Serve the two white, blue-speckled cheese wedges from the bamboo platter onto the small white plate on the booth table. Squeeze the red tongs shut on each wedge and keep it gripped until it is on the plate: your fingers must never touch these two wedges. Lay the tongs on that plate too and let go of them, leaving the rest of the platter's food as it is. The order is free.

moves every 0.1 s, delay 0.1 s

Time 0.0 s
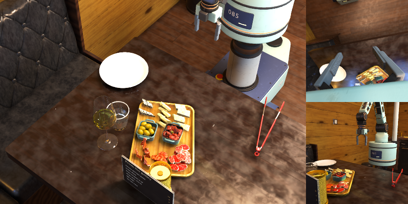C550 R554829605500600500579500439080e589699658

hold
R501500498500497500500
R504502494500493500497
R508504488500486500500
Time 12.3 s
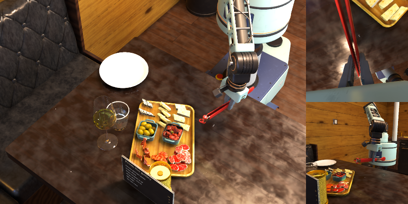C550 R563851531485599499441492580011e571749617

R438492525499522507500
R439492526499522507500
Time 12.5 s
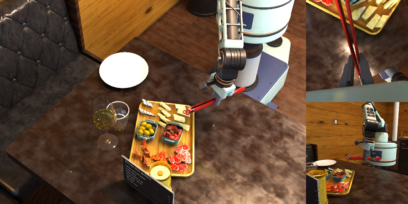C550 R552850535481598501453490588011e569747619

R437493526498523506500
R437493526498523506500
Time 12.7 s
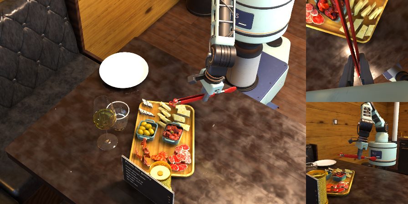C550 R541848539477597502465490593011e567746621

R437492526498523507500
R437492526498522507500
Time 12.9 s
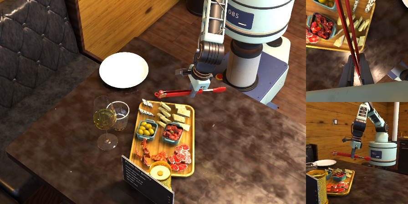C550 R530847544475597504479490597011e564746623

R438492526498522507500e483507509
R438492526498522506500
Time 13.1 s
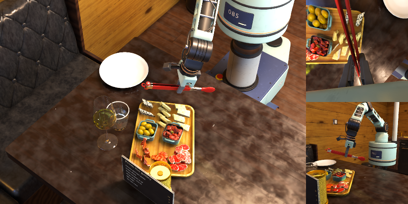C550 R518846548471596507493491599011e561747625

R439492526499523507500
R439492525499523507500
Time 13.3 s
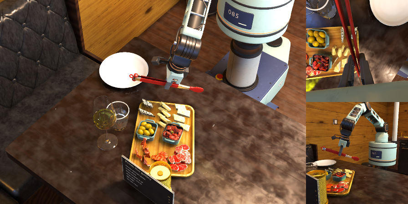C550 R505844553469594511511492599011e558749626

R440493525499522507500
R441493525498521506500
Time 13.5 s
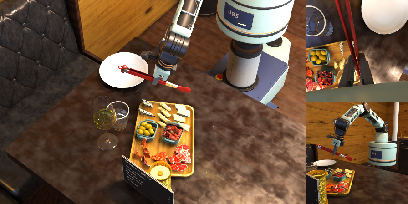C550 R497844556467593514522493597011e555753626

R445493524498520506500
R454494520498517505500
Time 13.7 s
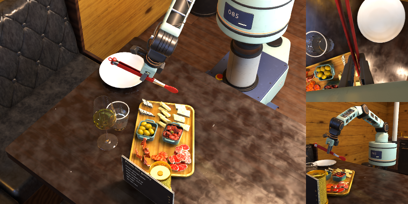C550 R486843561466592517534495594011e553757627

R462495517499514505506
R474497512499510503500
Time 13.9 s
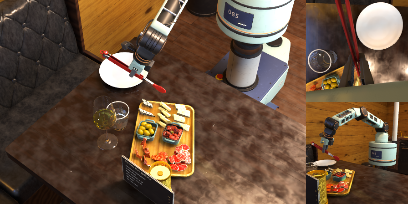C550 R476842565465591520546498589011e550762627

R483497508499507502513
R491498504
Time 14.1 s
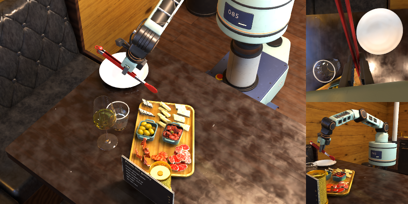C550 R473841566465591521550499587012e549765627

R495498502500501501519
hold
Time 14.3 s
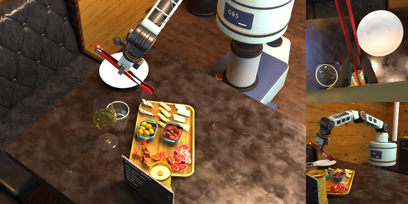C550 R472841566465591521551500586031e549766627

R499499500500500501497
hold
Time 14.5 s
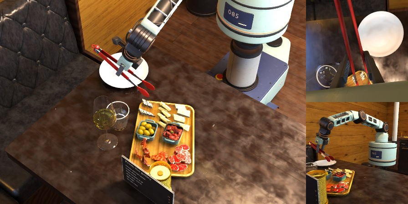C550 R471841566464591522551500586032e549766627

hold
hold
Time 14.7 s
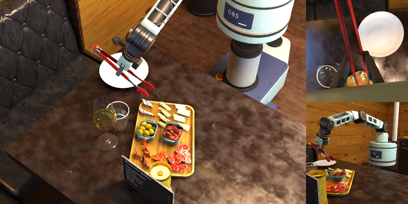C550 R471841566464591522551500586032e549766627

hold
hold
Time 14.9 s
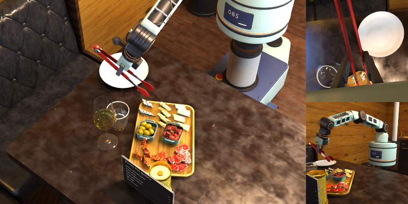C550 R471841566464591522551500586030e549766627

R498505501
R495511502500499499500
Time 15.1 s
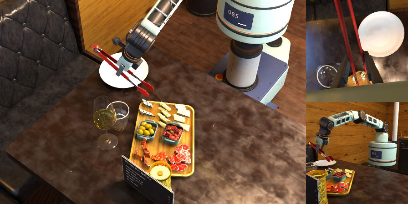C550 R471841566464591522551500586030e549766627

R490522502501498499500
R487529501
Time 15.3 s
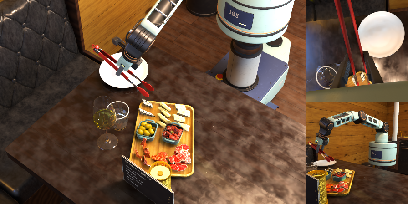C550 R470844567464591522551500586030e548770627

R491530499501498500500
R495526499
